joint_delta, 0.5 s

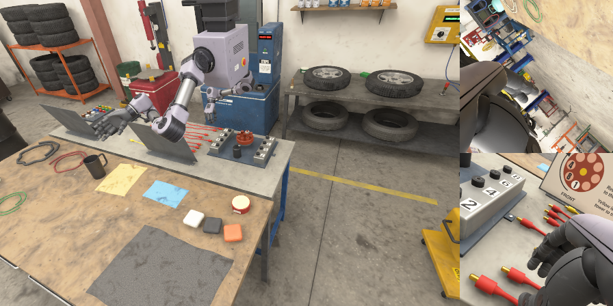R joints -9 23 78 -116 88 79, 262 -230 73, -19 7 -98, -3 100 8, 28, tips 15 26 124, 22 69 125, 5 69 125, -11 40 66, -27 37 59. L joints -27 62 131 -17 -101 0, 318 585 446, -25 95 -18, -93 -19 30, 96, tips 15 12 123, 26 -105 124, 5 -106 125, -16 -106 122, -40 -102 103. Torso joints 693. Base. Camera -618 1169 1019, 38 -69 -61, -90 -43 -8

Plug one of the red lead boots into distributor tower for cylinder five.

R498502483493500515502t500498500i500501500m500501500r500500501l500500500
